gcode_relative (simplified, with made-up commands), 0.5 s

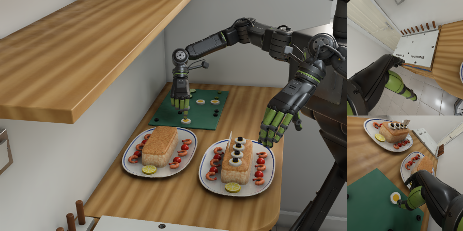R 261 -526 61, 0 0 -100, 55 84 0, 33, tips 15 14 124, 15 80 126, 6 44 74, -10 40 66, -22 39 59. L 430 177 318, 0 0 -100, -100 0 0, 96, tips 15 12 123, 21 -106 124, 4 -106 125, -13 -107 122, -28 -104 102. Base. Camera 1171 915 858, -46 -78 -43, -85 52 -4

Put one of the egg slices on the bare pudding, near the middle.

T1 G91 G1 X-8.1 Y-9.4 Z-13.6 A0.6 B0.5 C-1.6 S33.0
